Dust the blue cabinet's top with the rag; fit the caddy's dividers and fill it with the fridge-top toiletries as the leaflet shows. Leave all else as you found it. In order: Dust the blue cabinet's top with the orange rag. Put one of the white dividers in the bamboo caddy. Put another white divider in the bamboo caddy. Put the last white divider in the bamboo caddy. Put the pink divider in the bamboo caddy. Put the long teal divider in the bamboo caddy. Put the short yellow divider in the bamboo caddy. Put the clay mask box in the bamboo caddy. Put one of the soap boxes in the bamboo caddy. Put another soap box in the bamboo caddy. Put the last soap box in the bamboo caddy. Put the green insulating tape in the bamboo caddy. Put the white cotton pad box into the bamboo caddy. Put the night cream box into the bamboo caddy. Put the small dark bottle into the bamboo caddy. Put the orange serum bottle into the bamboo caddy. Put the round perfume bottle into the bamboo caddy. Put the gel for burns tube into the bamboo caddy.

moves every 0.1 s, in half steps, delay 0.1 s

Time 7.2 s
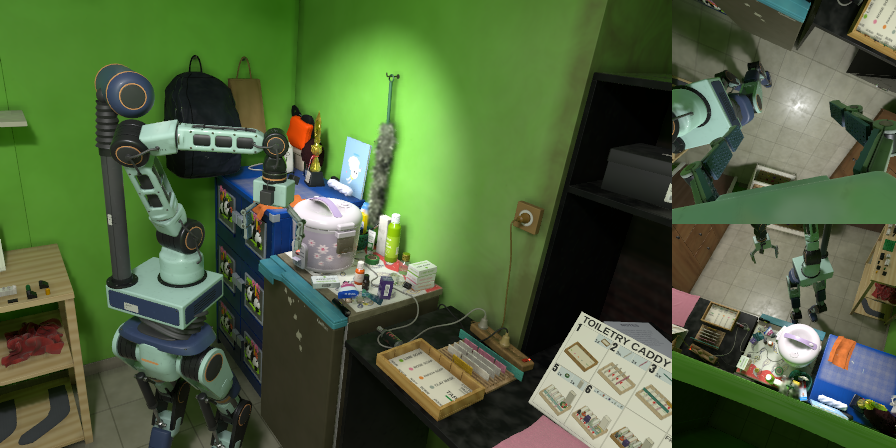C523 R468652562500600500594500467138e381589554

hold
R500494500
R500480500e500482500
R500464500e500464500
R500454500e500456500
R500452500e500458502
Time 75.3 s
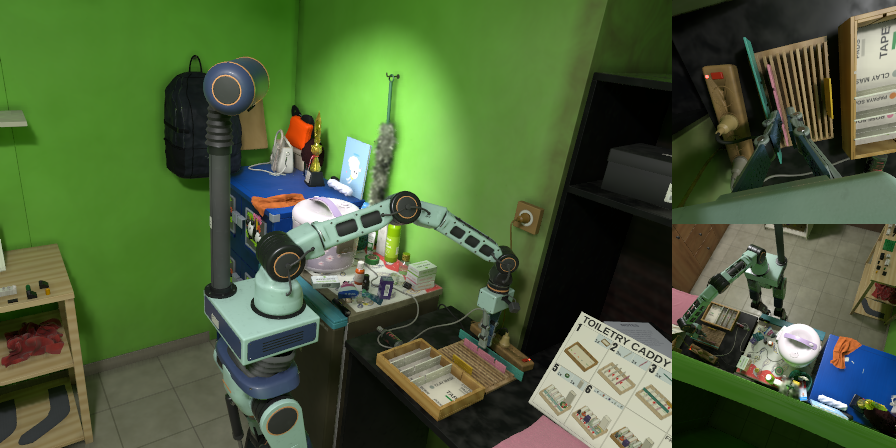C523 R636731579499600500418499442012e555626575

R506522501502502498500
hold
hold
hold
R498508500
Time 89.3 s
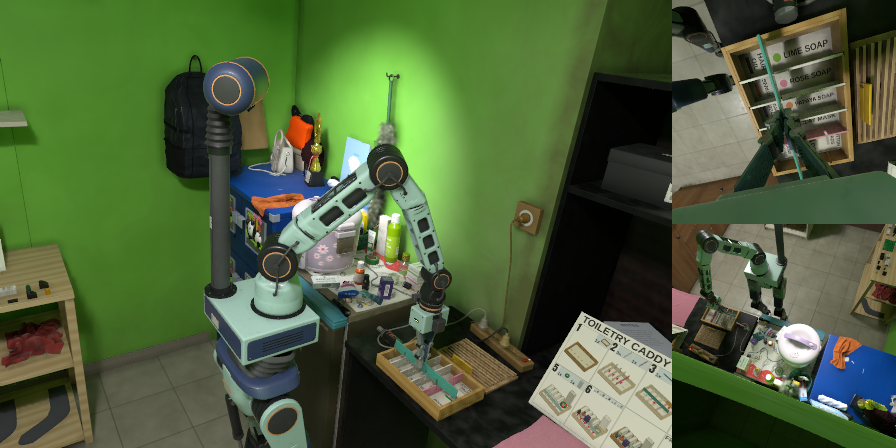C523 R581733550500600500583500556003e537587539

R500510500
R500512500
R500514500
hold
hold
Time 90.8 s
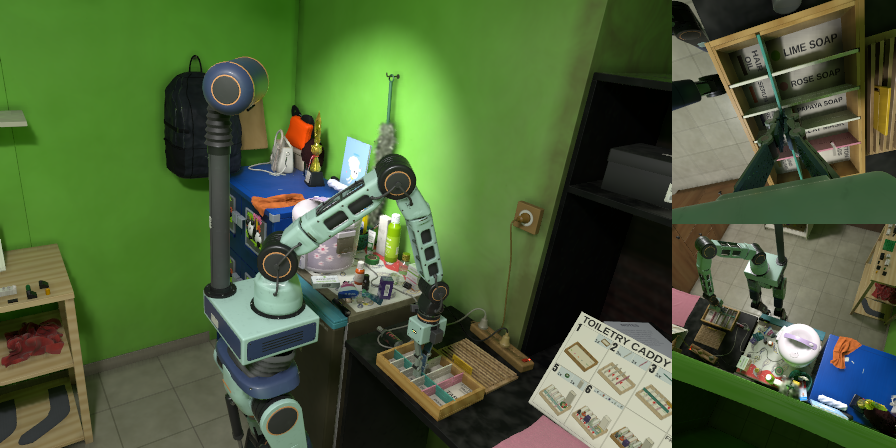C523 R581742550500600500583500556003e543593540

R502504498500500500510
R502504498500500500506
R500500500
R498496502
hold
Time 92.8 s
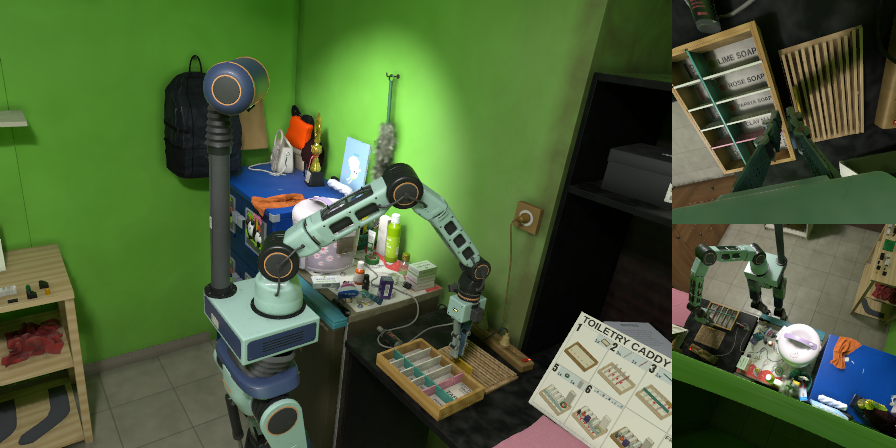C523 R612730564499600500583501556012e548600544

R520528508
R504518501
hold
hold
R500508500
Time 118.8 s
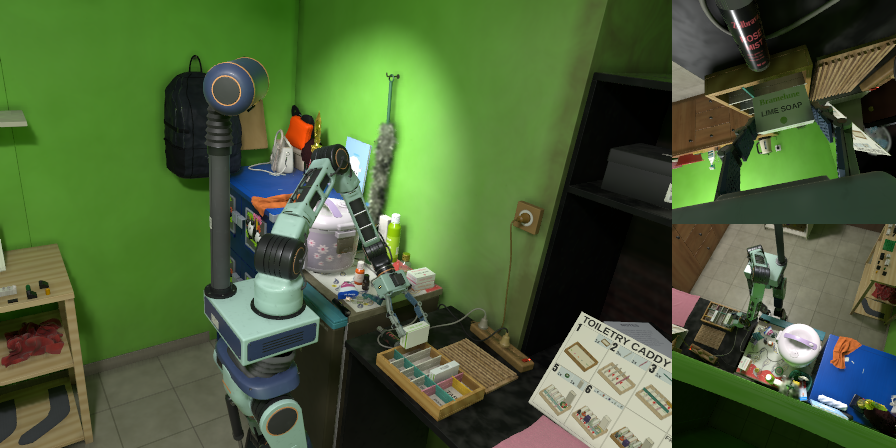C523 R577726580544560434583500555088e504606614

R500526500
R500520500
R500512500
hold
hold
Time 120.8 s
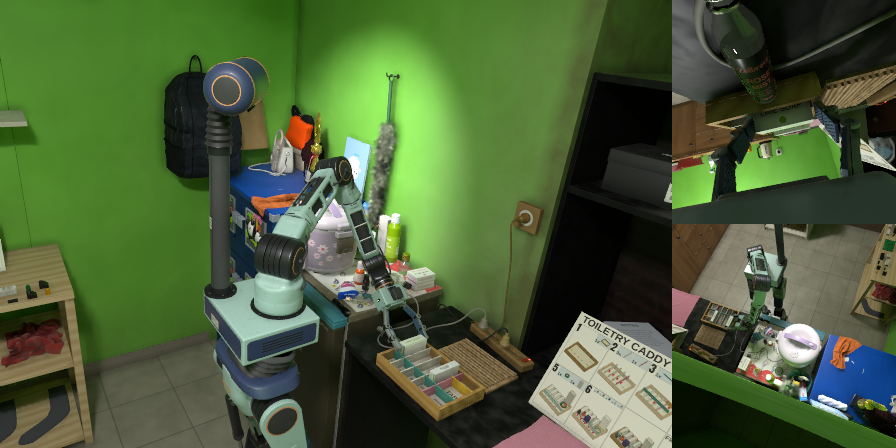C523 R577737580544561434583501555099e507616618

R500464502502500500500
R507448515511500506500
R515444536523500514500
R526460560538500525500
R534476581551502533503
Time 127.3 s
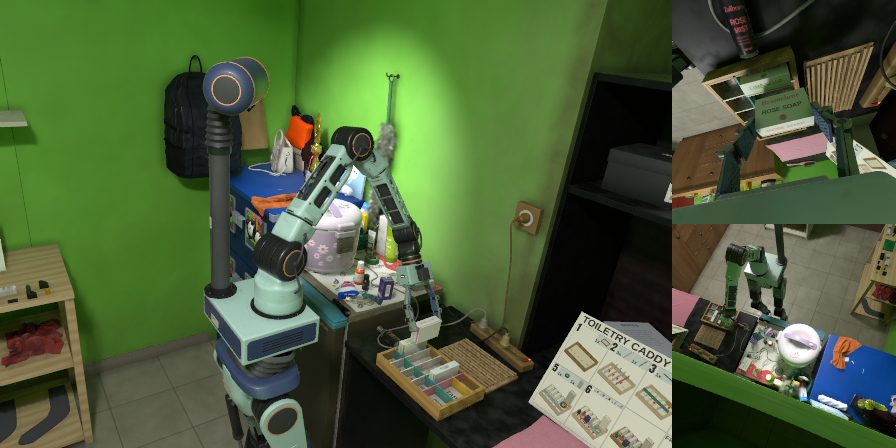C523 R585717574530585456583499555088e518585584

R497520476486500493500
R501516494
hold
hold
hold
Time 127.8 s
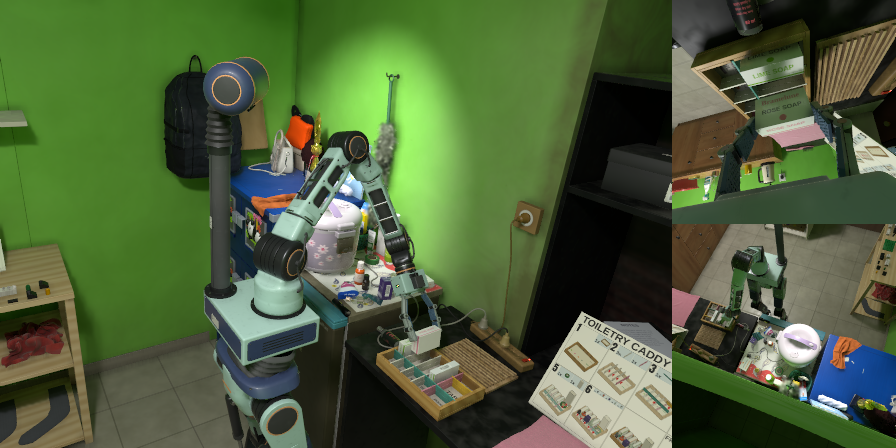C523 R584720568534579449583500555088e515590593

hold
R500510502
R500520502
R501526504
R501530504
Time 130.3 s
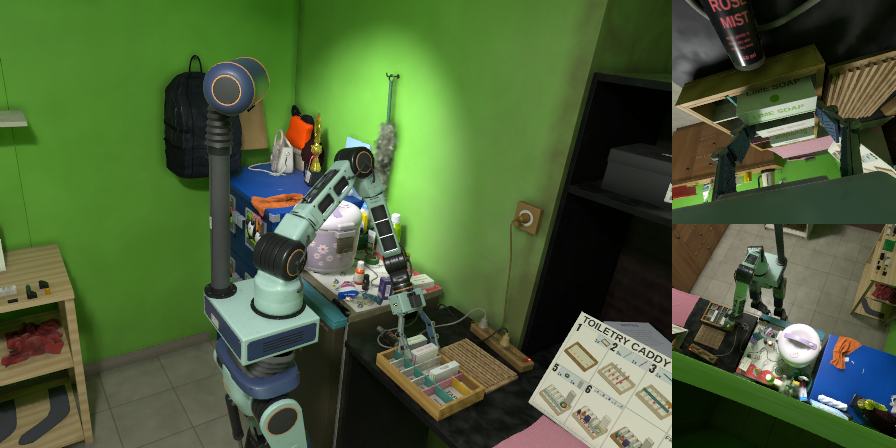C523 R584737569534579449583500555099e521603602

hold
R500484498
R498466502502502500500
R500448518507508496497
R502440542515514491493
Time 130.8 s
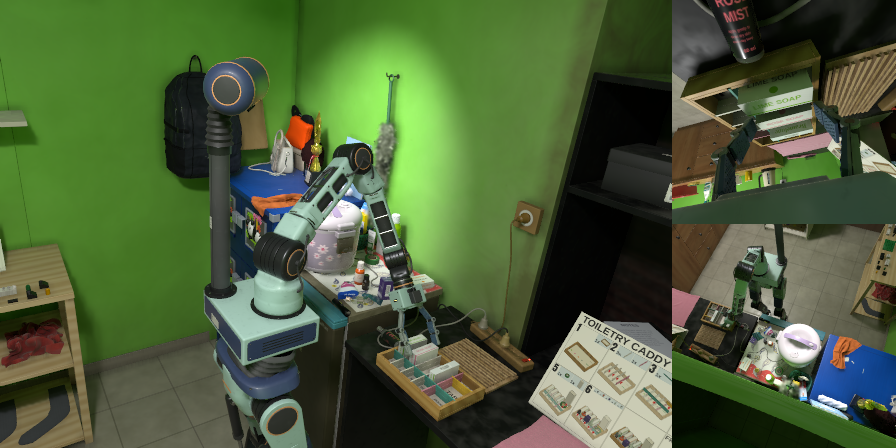C523 R584732570533580450584499554099e520600600

R506452572526526485500
R507472597535538483495
R507482609541542482500
R507484609541544482495
R504482605540544486500
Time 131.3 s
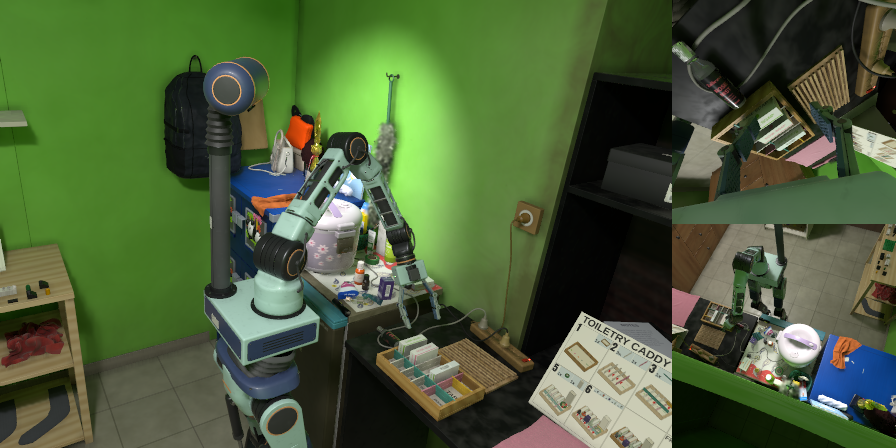C523 R586722593533587464594474523086e515591595

R507482609540544488497
R507482609540544488500
R505482607541544490500
R505482607542546494500
R507482609542546496497
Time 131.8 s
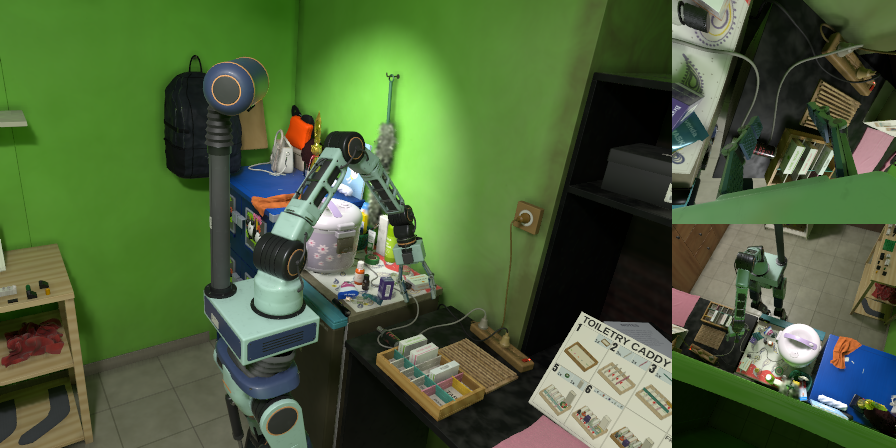C523 R587717623532593484589465470081e513591596

R507482609540546498500
R505482609541546500500
R507482609539546502500
R509484606539546502497
R508498594536540505500
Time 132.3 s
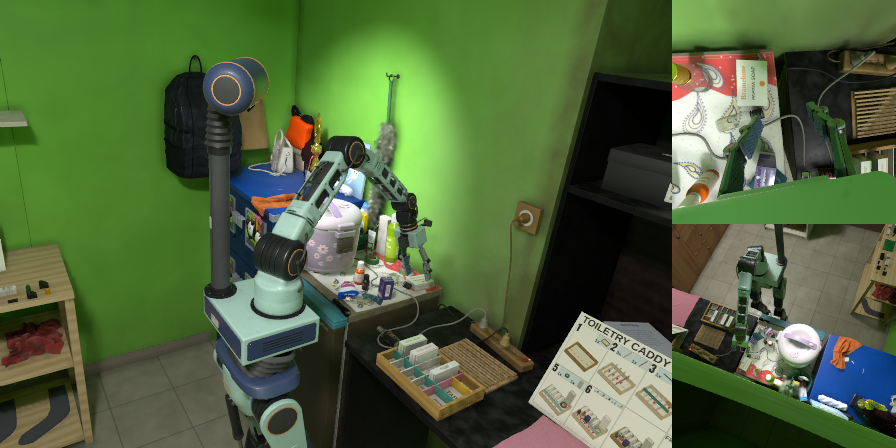C523 R589712652530595505564484425076e514595600

R512510579529534504500
R514524550517520503500
R511530524
R507520505
R502508500502498500500
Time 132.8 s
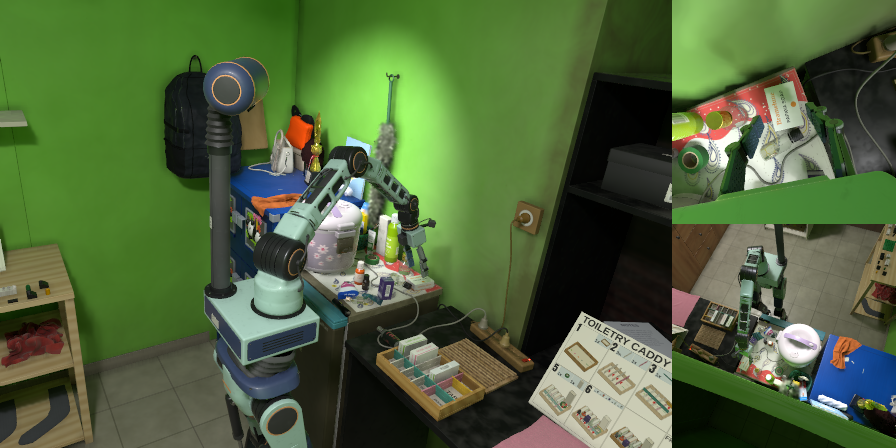C523 R592717667529594515547500412075e517603605

hold
hold
R504514501
R509530504500500498500
R513542506
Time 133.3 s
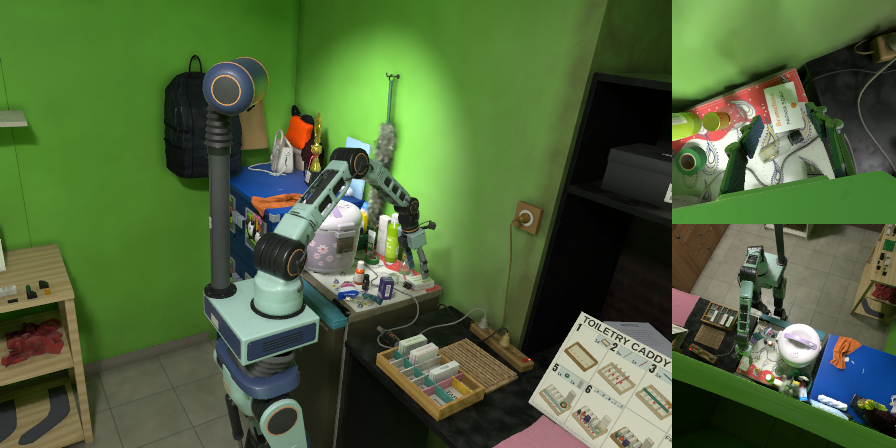C523 R593719667529594516547500412075e518604605

R511542506502502498500
R511536504
R509528506
R505516503
hold
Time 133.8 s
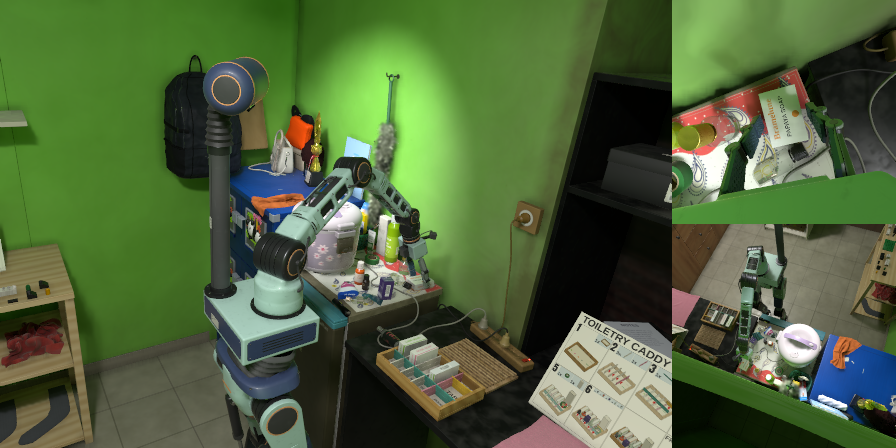C523 R596729669531594516546500411075e521612609

hold
R500500500500498500460
R500500500500500500460
R500500500500500500460
R500500500500500500460
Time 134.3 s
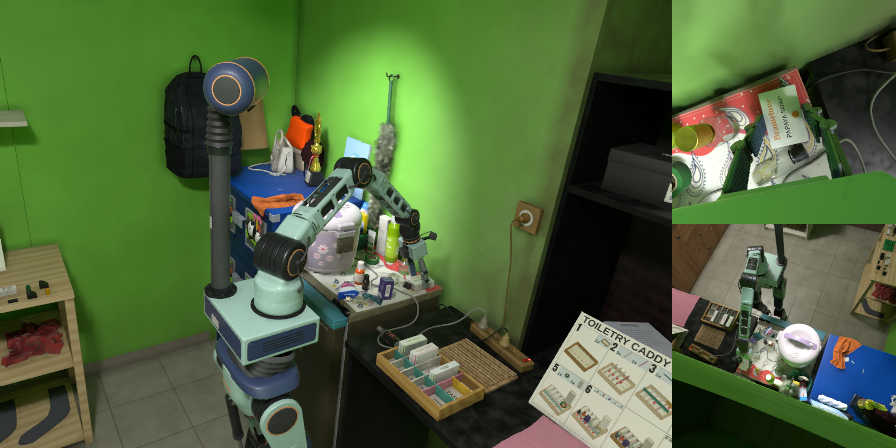C523 R596729669531594516546500411059e521612609

R500500500500500500490
R500500500500500500490
R500500500500500500490
hold
hold
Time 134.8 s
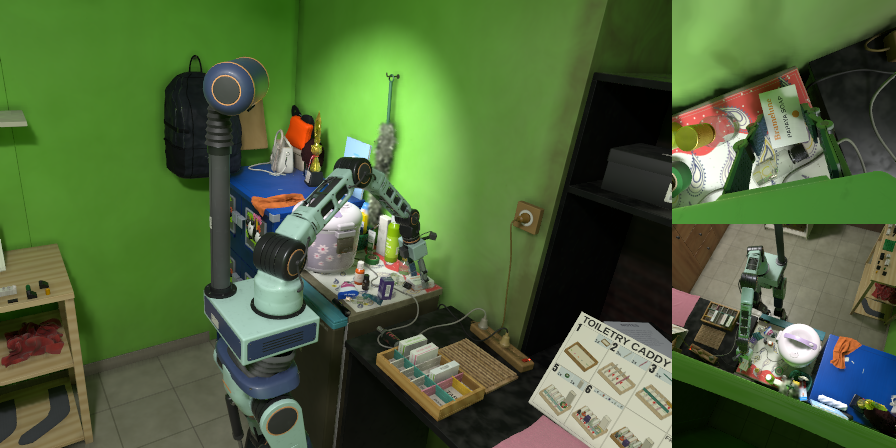C523 R596729669531594516547500412058e521612609

hold
hold
R500484500
R501468504
R508466521
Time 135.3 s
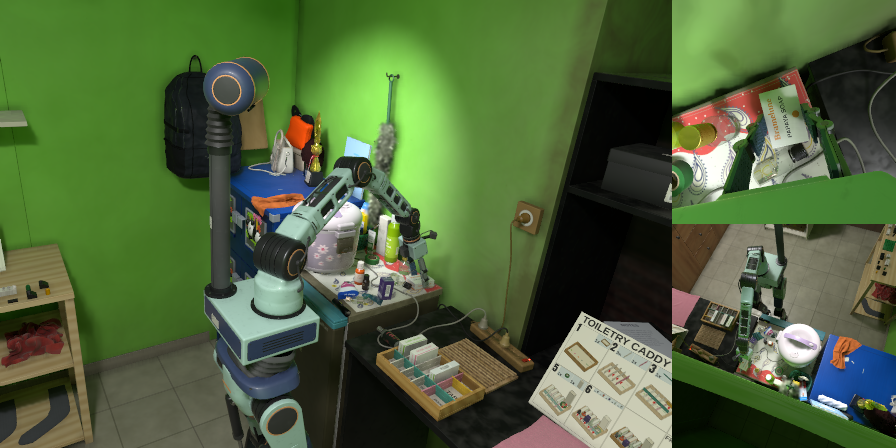C523 R596727669531594516547500412058e521612608

R515478536498500500500
R514508528
R507528513
R500530500
R498522500502498500510
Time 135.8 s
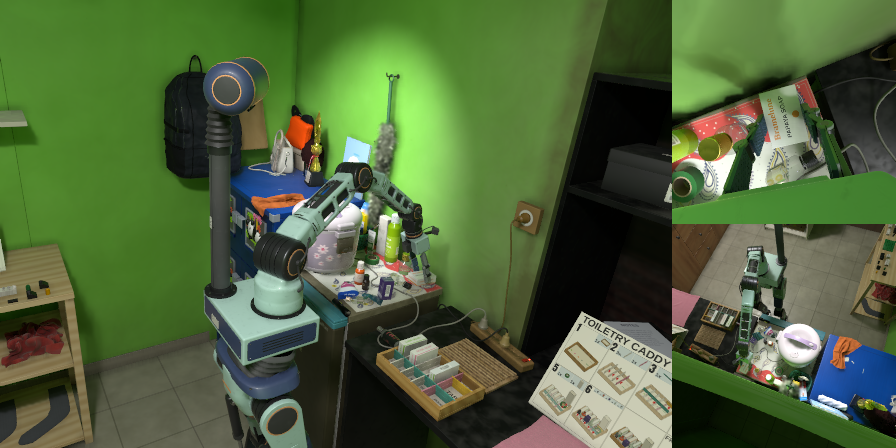C523 R598727674530594515547499412058e522617610

R500512500
hold
hold
hold
hold
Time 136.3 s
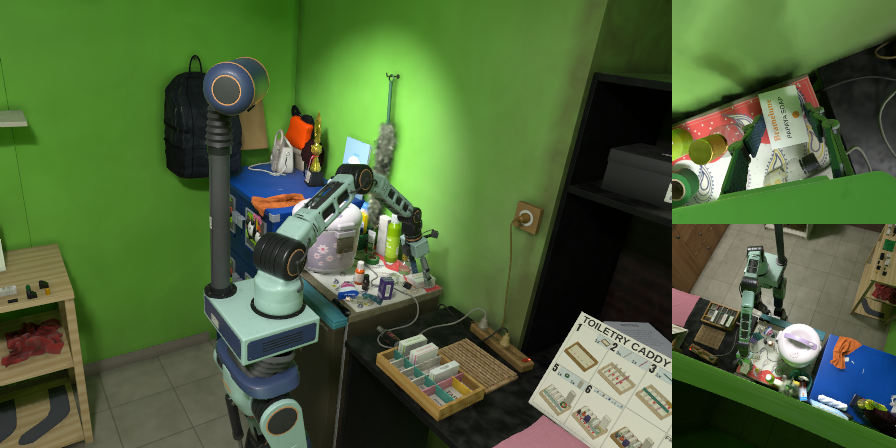C523 R598729674530594516547500412068e523618610

R495484497
R491472494500498500505
R492468489501484504500
R497476486504466509511
R509488484509450513500
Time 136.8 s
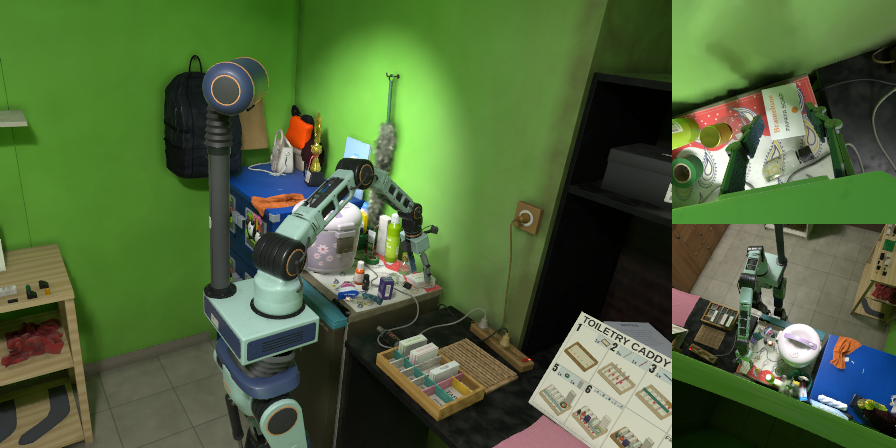C523 R597724673527594519555501416075e523613608

R513500485511440514507
R513506485514438511500
R513506485518438509507
R515504485524438506500
R515504485527440503503
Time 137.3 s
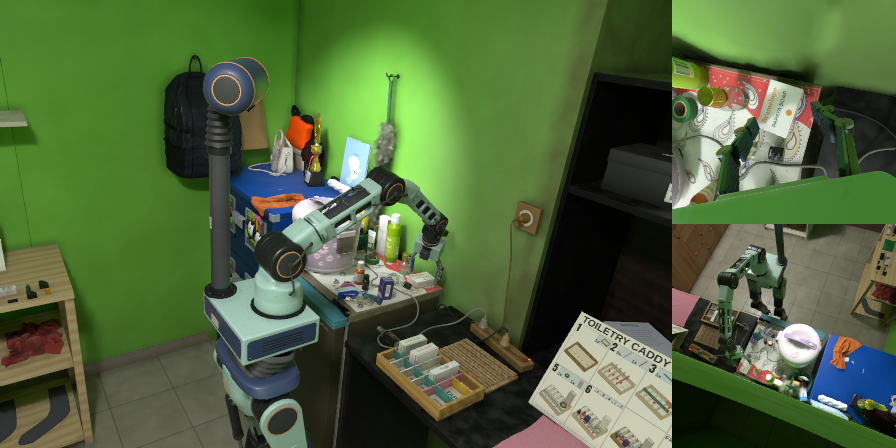C523 R600723669502592540590516459092e543614588

R515504485529442500500
R515504485532442498500
R515504485536444497500
R515504485538448495504
R514504487539452492500
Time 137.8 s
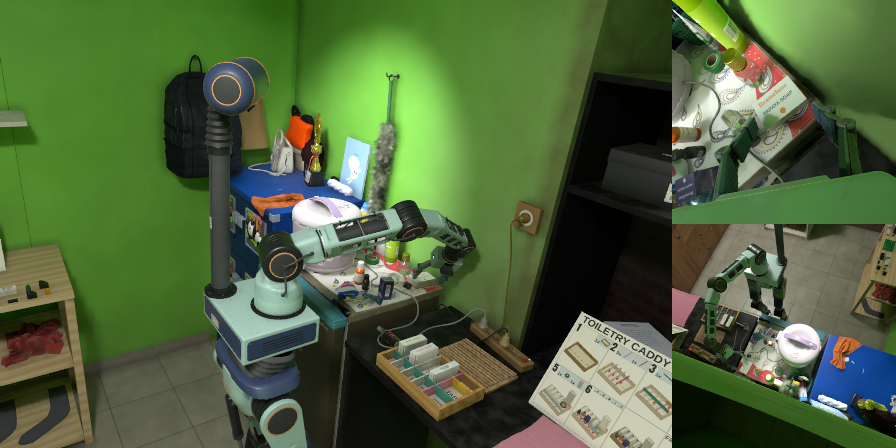C523 R604724665477577559597516516095e559633569

R512504489539456490500
R510506490531468492500
R505504493520482496500
R500500498510492498500
hold
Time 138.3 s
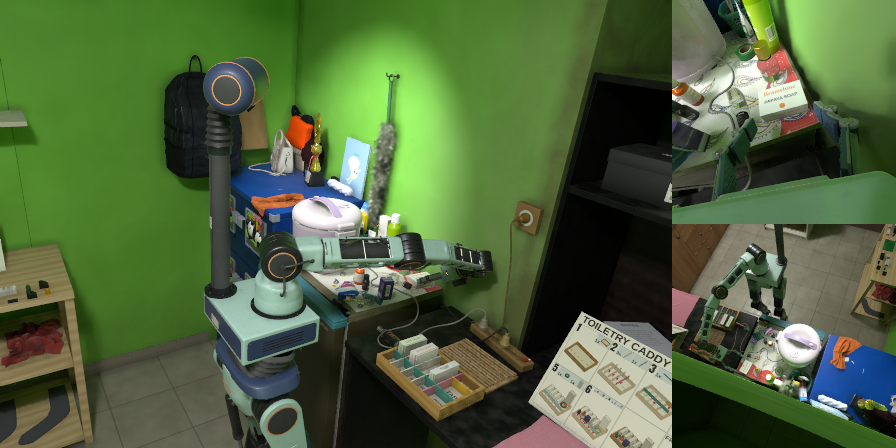C523 R607725661463562569589501547098e562654567

hold
R500500500500500500500
hold
R498502502
R494506513502500500500
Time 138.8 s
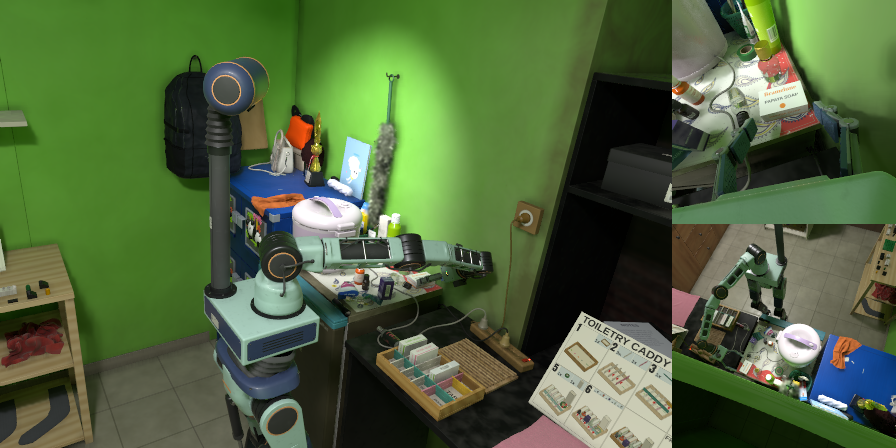C523 R607724662463562570588500547098e562655567

R489512525
R485518529502502500500
R485520529502502500500
R487520525
R488518521
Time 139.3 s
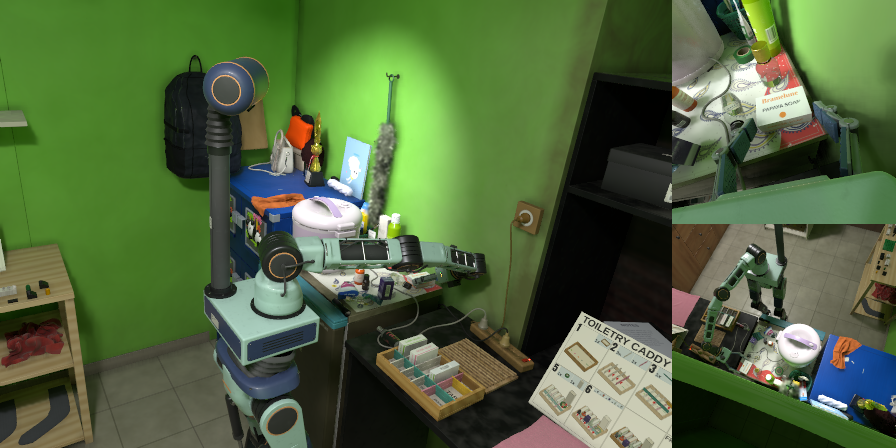C523 R604728668463560571589499546098e561657570

R494510511
hold
hold
R500500500500500500460
R500500500502500500460
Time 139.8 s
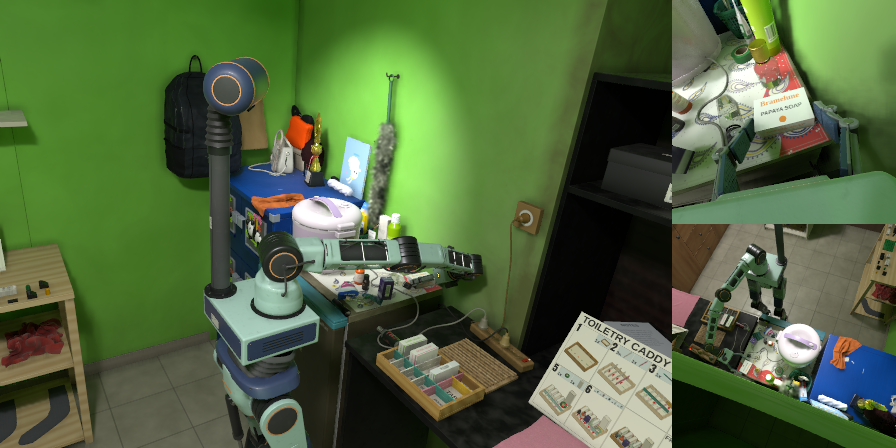C523 R602730670464560571589499546098e561659571

R500500500502500500460
R500500500500500500460
R500500500500500500490
R500500500500500500490
R500500500500500500490
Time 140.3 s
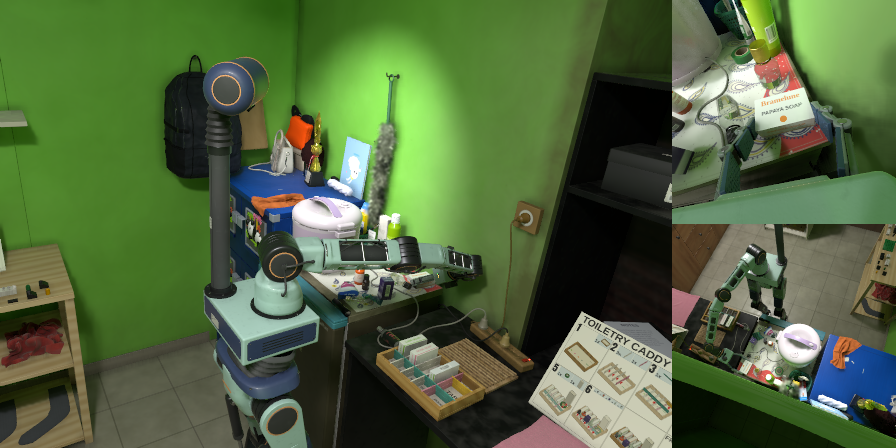C523 R602730670464560571589499546088e561659571

hold
hold
hold
hold
hold
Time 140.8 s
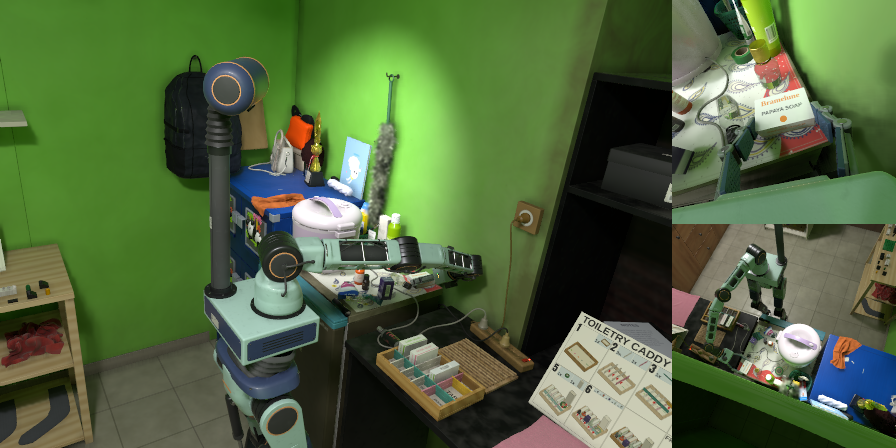C523 R602730670464560571589499546088e561659571

hold
hold
R500486500
R500466498
R501436494498500498500
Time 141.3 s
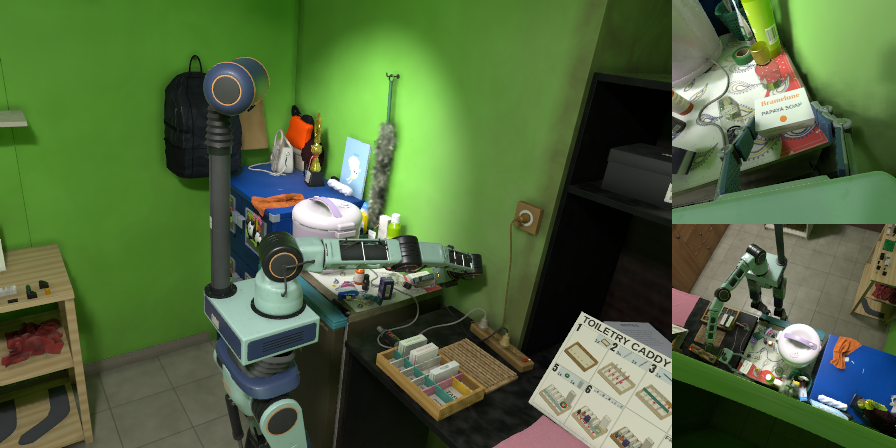C523 R602728670464560571589499546088e561658571

R499420486495500497500
R496424460486500493500
R492446430477500486500
R490472406468498480500
R490492396463496479500
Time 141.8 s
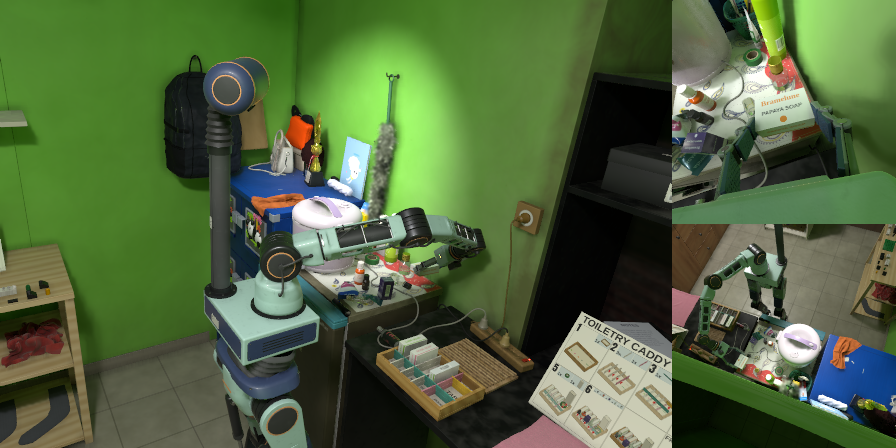C523 R601712659470572563589497546088e562634561

R491500392461498479500
R489502394463498479500
R491500392461496477500
R489498394461496477500
R489500394459498478500
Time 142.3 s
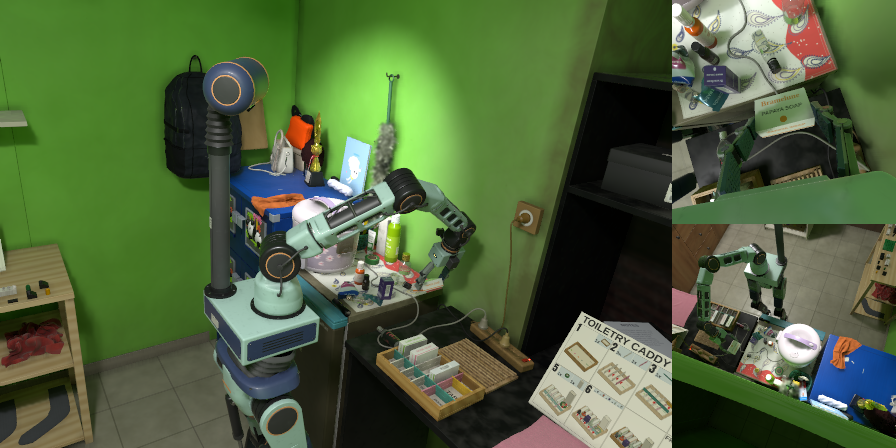C523 R598712630487593533587495549088e552606554

R489500394459498478500
R490498396461498477500
R490498396461498477500
R490498396461498479500
R490498396459498479500
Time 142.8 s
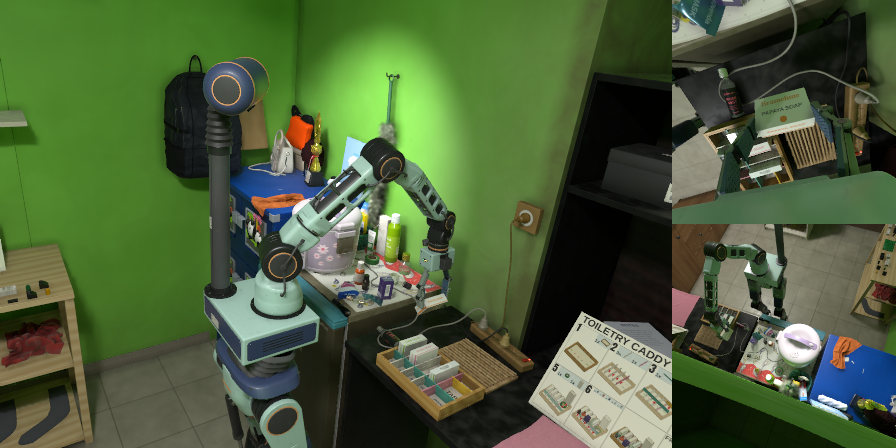C523 R595712601508600498585495552088e536588559

R492498396459498479500
R490498398459498479500
R490498396459498478500
R490502398459498478500e468500555
R493518412464498481500
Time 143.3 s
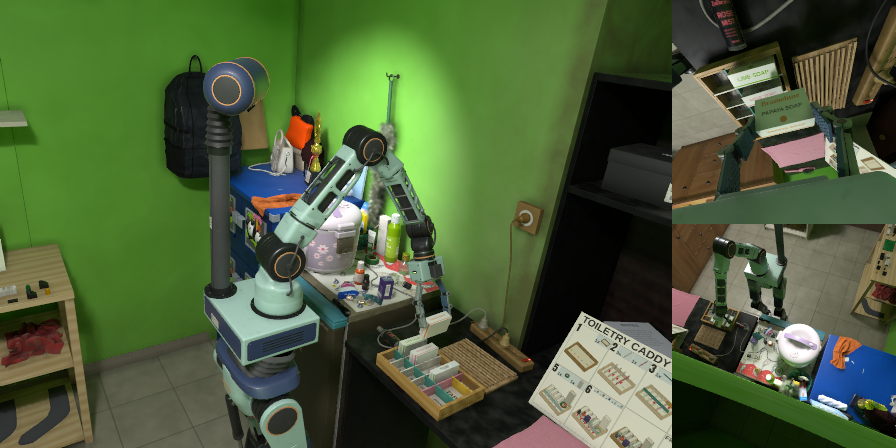C523 R591712572527589463584498555088e525582568

R495534436473498485500
R499540464482498493500
R500534488493500497500
R500520500
R500506502
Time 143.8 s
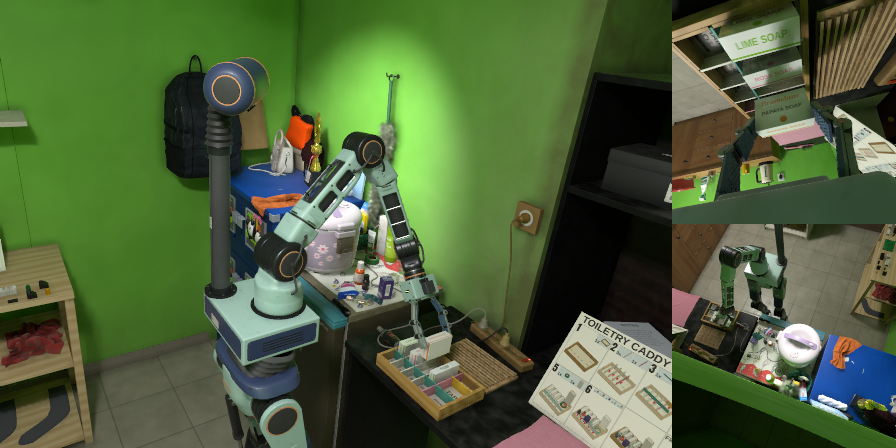C523 R590720560534579449583500555088e525588580

hold
hold
R500510502
R500520502
R500528500
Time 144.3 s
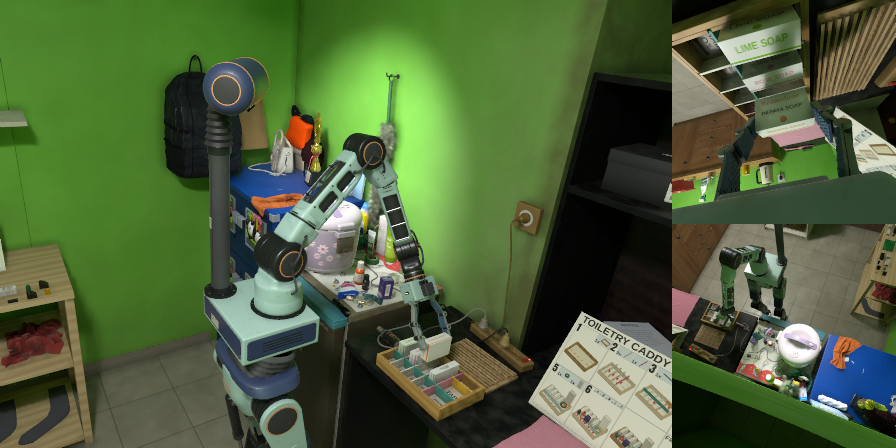C523 R590722560534579449583500555088e526589581

R500530500
R500530500
R500526500
R500520500
R500516500
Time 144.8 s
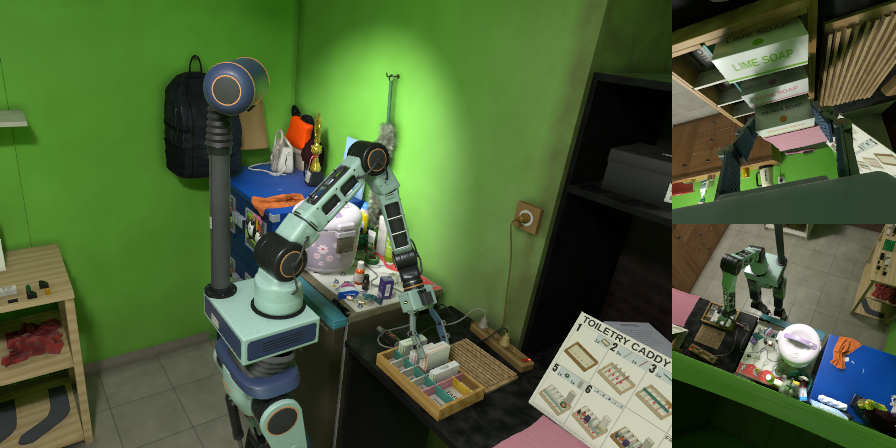C523 R590729560534579449583500556088e529594585

hold
hold
hold
hold
R500508500
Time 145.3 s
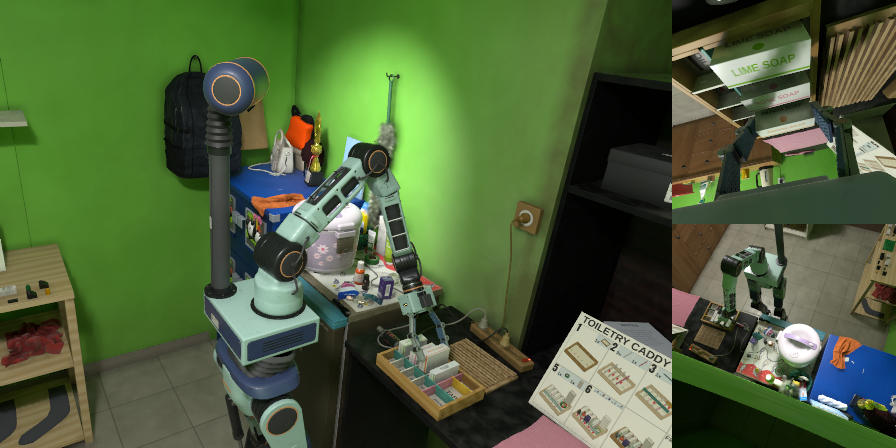C523 R590731560534579449583500556088e530596586

R500518500
R500524502
R500524502
R500518500
R500512500
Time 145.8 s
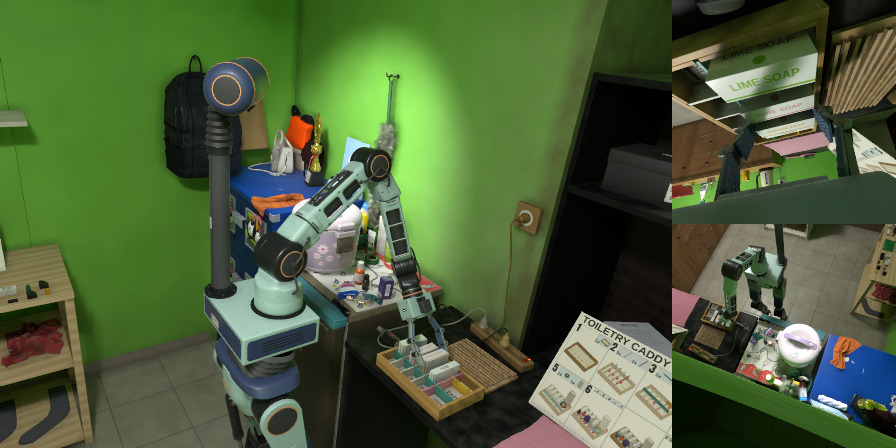C523 R590736560534579449583500555088e532600588

R498506500500498502500
R498506500500498502511
hold
hold
hold
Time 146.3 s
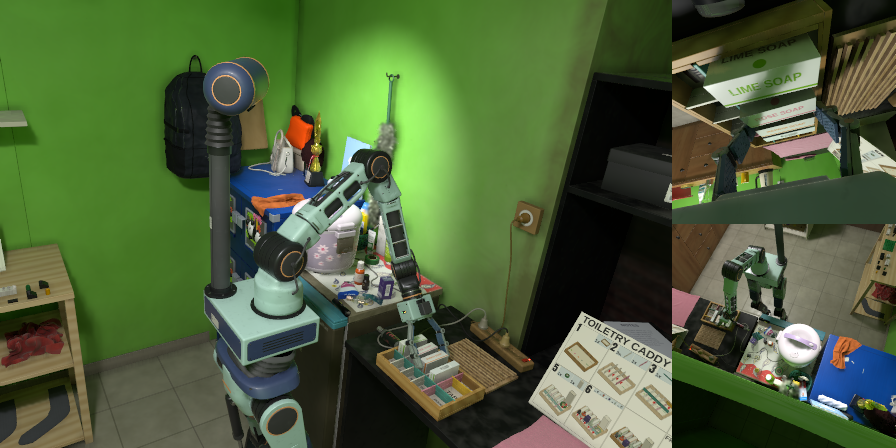C523 R590737560534579450583500556099e532601589

hold
hold
R500486500
R500472500
R500450500
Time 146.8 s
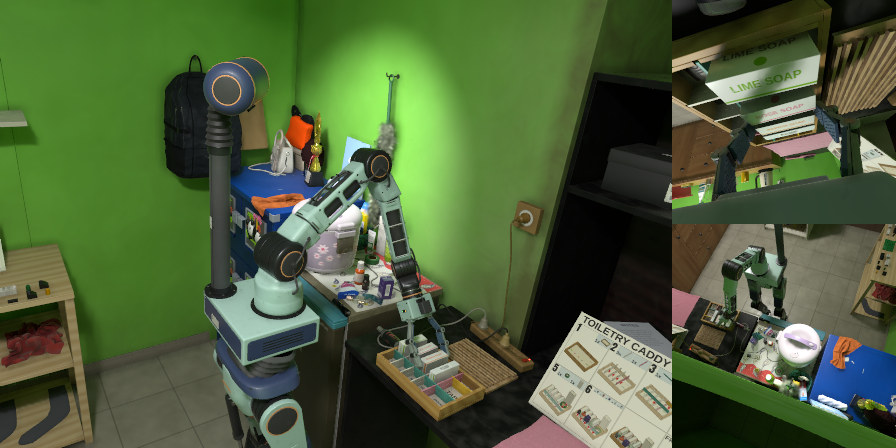C523 R590735560534579450583500556099e532600589

R500438500
R500444500
R500464498
R502482500
hold
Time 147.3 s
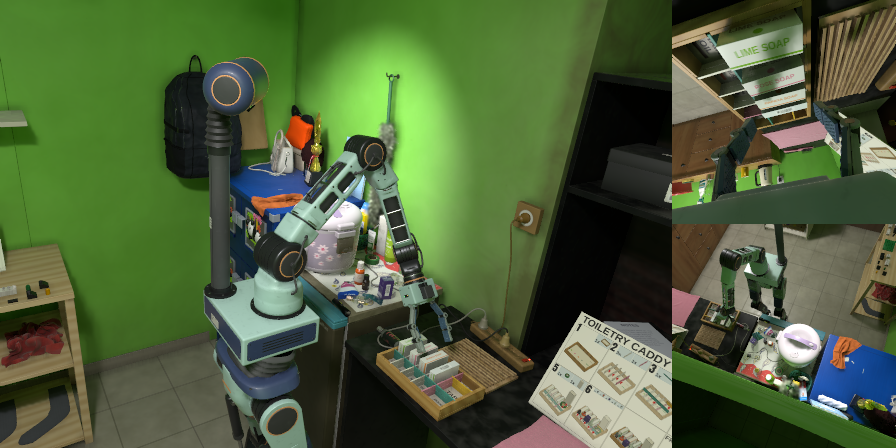C523 R590723560535579450583499556099e527590582

hold
hold
B500501500
B500505500
B500511500
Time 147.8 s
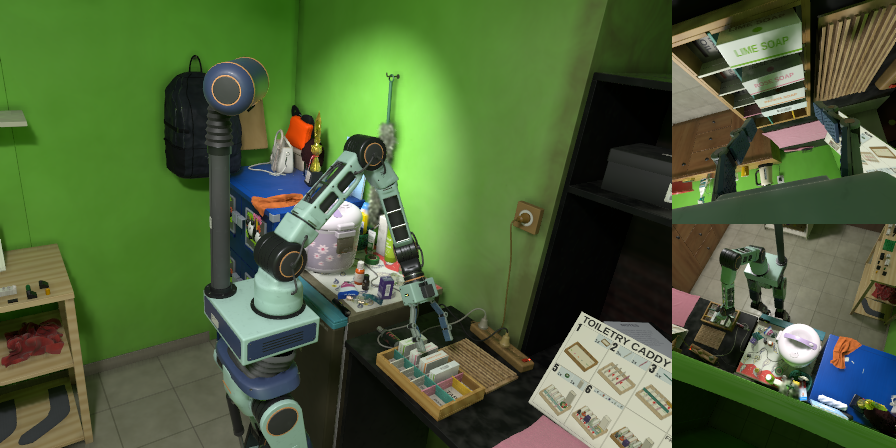C523 R590723560534579450583500556099e526590581

B500516501
B500521501
B499525501
B499529500
B500532500
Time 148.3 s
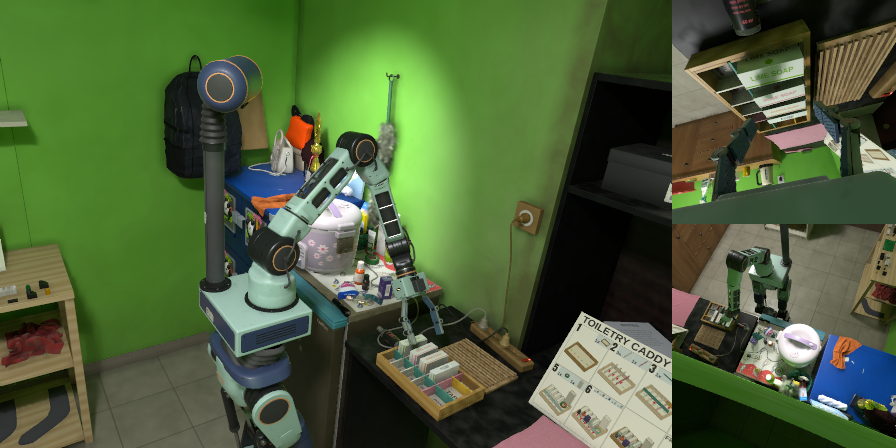C523 R584723569535579450583500556099e521590589

B500535501
B499536501
B499536501
B500535501
B500533501
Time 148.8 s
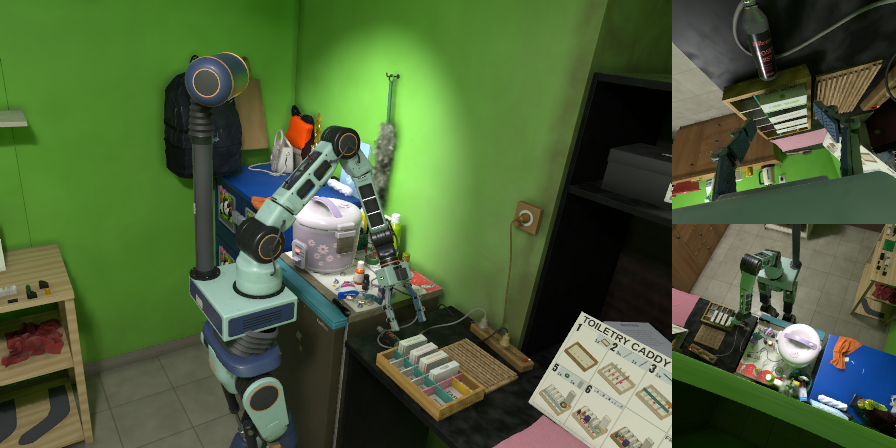C523 R573722585535579450583499556099e510590605

B499531501
B499529501
B500525500
B500521500
B500516500
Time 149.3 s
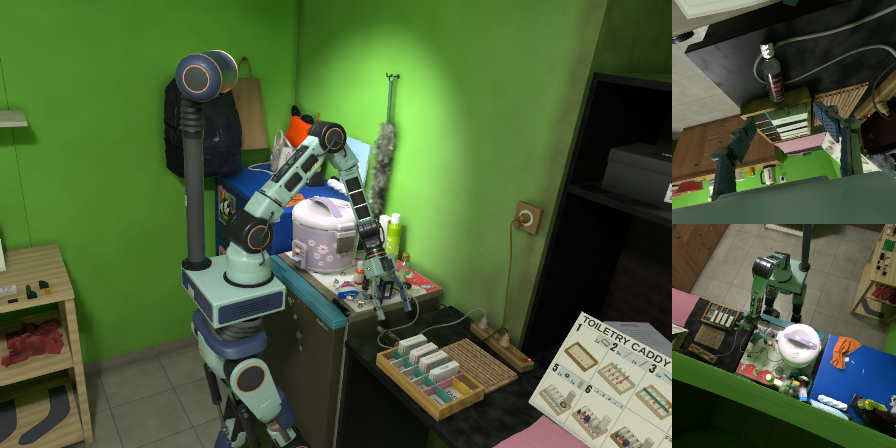C523 R564723599535579450582500557099e500590619

B500511501
B500506501
hold
hold
R500498500
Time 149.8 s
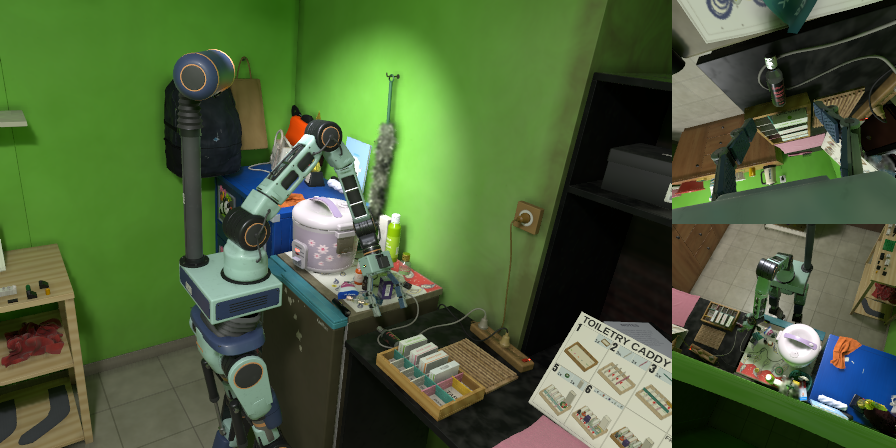C523 R561723602535579450582500557099e497590623

R500486502
R499466504500500500497
R500438508
R499418515502502502488
R497422537509506502500
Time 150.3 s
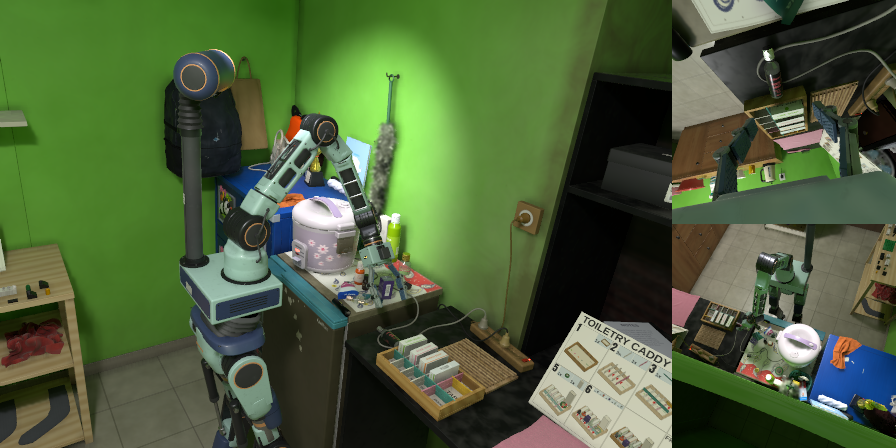C523 R561712604535579450582499557094e494585620

R494440564513508502480
R495466589515510503500
R493490601517512505476
R495502607517512505500
R494502603517512505476
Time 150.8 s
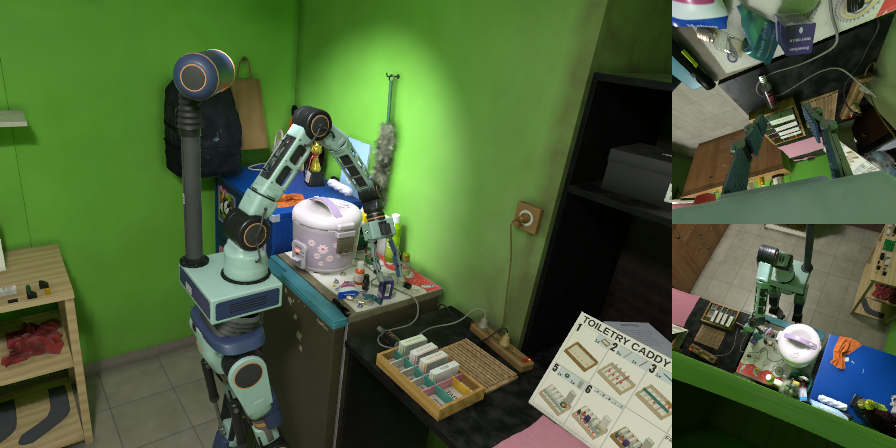C523 R560701625529587459587494549059e488579615

R492502604519512504500
R492502605519512504476
R494502603517514505500
R494500603518514507485
R494500603518512507500
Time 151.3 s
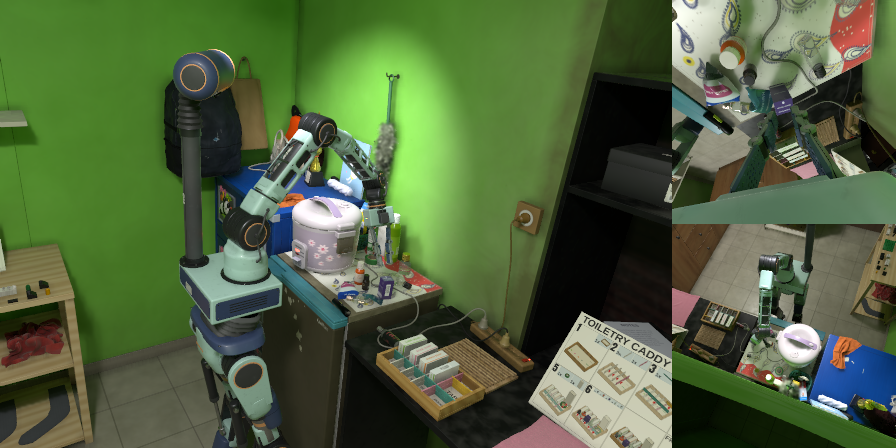C523 R558702654520593470593492536023e493585622

R492500604518512507494
R492502605518512507500
R494502605518514507495
R494502605518514507500
R492502605518512507497
